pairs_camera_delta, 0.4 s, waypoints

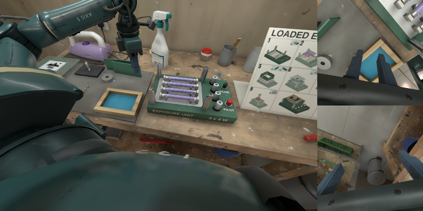R 450 232 150, 1 64 77, -42 -69 58, 110. L -92 -150 496, 1 64 77, 37 71 -60, 28. Base. Head 36 50. Camera 426, 0 -64 -77

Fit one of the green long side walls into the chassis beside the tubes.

R: position x=+0 y=+0 z=+0 | L: position x=-152 y=+1 z=+10 rotation rx=-0.2 ry=+7.3 rz=+9.2 | base forward=+0 left=+0 turn_left=+0.0 | head pan=-0.2 tilt=+0.0
